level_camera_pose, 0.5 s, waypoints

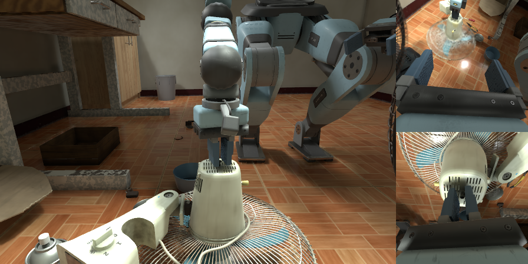R 40 193 441, 0 100 0, -97 0 -24, 14. L 414 -17 613, -86 42 -31, -35 -3 94, 94. Camera 471, -1 30 95, 100 2 0
R510548360500600500403500476014 L604496403414542469465497594094

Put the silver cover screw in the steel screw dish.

R510548360500600500406500467000
